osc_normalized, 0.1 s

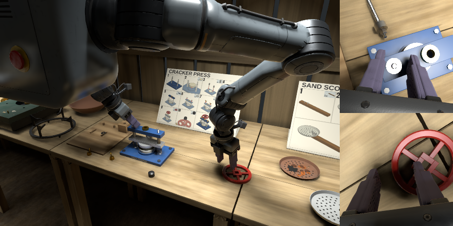R 405 -346 38, 23 -10 -97, -40 -92 0, 50. L 386 49 135, 50 -28 -82, -49 -87 0, 34. Base. Camera -368 -486 595, 82 40 -42, 43 -90 -2

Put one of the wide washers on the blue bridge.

[0.000, 0.000, 0.000, 0.000, 0.000, 0.000, -0.06, 0.005, 0.027, 0.052, -0.001, 0.013, 0.012, 0.02, 0.000, 0.000, 0.000]
